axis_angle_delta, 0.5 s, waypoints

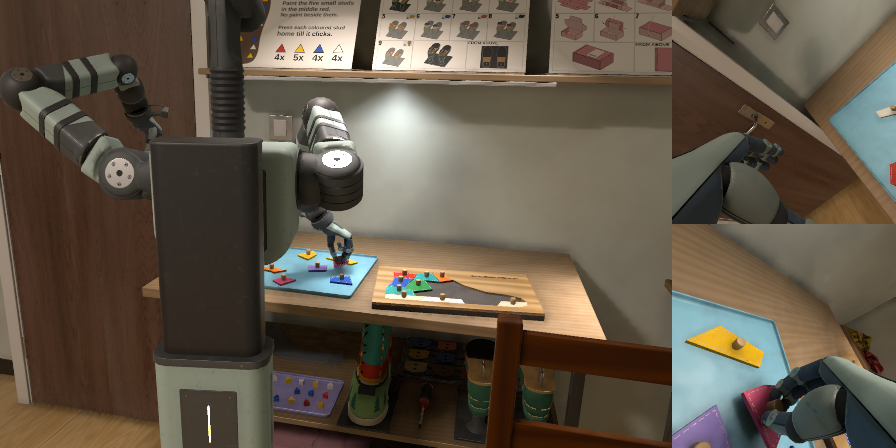R 514 -193 824, -2 -1 -100, 37 -93 0, 7, tips 13 31 105, 20 52 105, 5 49 105, -9 34 53. L 441 300 1116, 0 0 -100, -100 0 0, 81, tips 13 10 103, 18 -89 104, 3 -89 105, -11 -90 102. Base. Camera -1097 -281 1364, 96 6 -26, 6 -100 2

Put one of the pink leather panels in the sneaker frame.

right position: -0.8 -1.7 2.6; rotation: 0.05 0.01 1.00 3.7; gripper: 0.0; thumb: 0.0 0.3 -0.1; index: -0.1 -0.1 0.0; middle: 0.0 -0.1 -0.1; ring: 0.0 0.0 0.0
left position: 0.0 0.0 0.0; rotation: 0.98 -0.18 0.03 0.1
base: 0.0 0.0 0.0
